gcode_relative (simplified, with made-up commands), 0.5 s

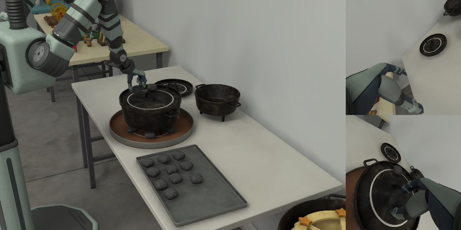R 460 -163 955, 0 -1 -100, 100 10 0, 39, tips 12 12 104, 20 64 105, 5 64 105, -8 36 47. L 571 323 1051, 1 0 -100, -100 0 -1, 81, tips 12 10 103, 20 -88 105, 5 -90 106, -9 -34 55. Base. Camera -461 -1524 1675, 57 68 -46, 77 -64 0

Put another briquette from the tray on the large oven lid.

T1 G91 G1 X29.6 Y75.5 Z-37.6 A-0.2 B0.2 C12.5 S24.7
T2 G91 G1 X0.0 Y0.4 Z-0.1
